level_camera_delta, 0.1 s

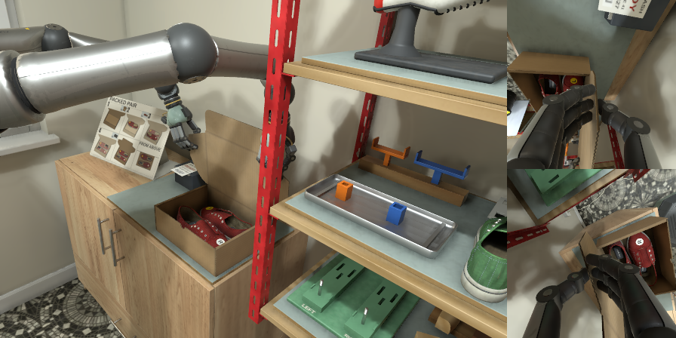R 95 454 912, 7 99 13, -90 12 -41, 0, tips 0 -9 144, 23 1 145, 0 7 146, -23 13 147. L -187 504 1181, 42 89 -19, 62 -13 77, 0, tips 0 13 144, 23 -3 146, 0 -3 145, -23 -3 146. Base. Camera 755, 3 44 90, 100 -6 0

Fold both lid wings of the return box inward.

R493499496501514501500t500516492i500494497m500489495r500488495 L492501489499483498500t500484492i500509496m500505498r500509496 B500500500
